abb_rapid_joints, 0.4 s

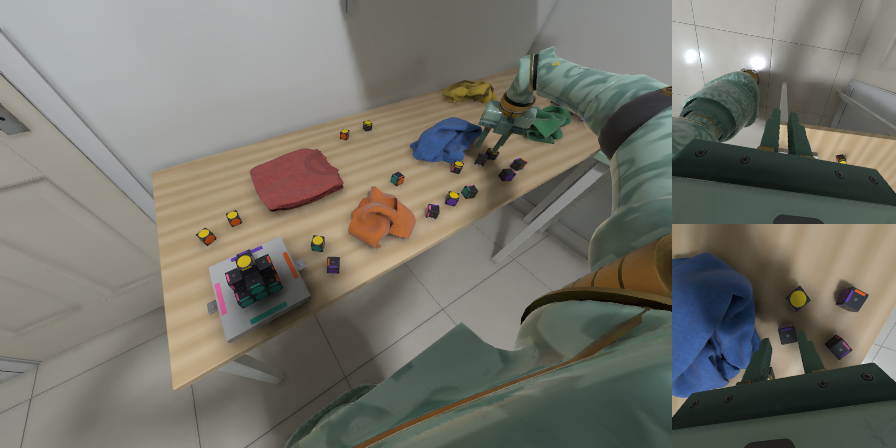R joints 105 73 -98 44 -115 87 6, 494 -735 65, 11 -18 -98, -86 -52 0, 36. L joints 90 75 -52 136 158 -140 21, 373 311 183, -1 0 -100, 100 -8 -1, 12. Torso joints 188. Base. Head -30 52. Camera 202 -38 452, 53 -31 -79, -50 -87 0
T_ROB_R: MoveAbsJ [105.0,73.2,-98.5,44.3,-114.8,86.5,5.7], vmax, fine, tool0;
T_ROB_R: g_MoveTo 36.0;
T_ROB_L: MoveAbsJ [89.8,74.8,-52.1,136.0,157.8,-139.7,21.2], vmax, fine, tool0;
T_ROB_L: g_MoveTo 12.0;
Set_torso [188.1];
Set_base [0.0,0.0,0.0];
Set_head [-29.9,52.1];

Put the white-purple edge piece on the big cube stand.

T_ROB_R: MoveAbsJ [99.4,71.9,-97.4,41.3,-110.4,81.6,6.4], vmax, fine, tool0;
T_ROB_L: MoveAbsJ [89.7,74.9,-52.1,136.0,157.7,-139.7,21.2], vmax, fine, tool0;
Set_base [-0.1,0.0,0.0];
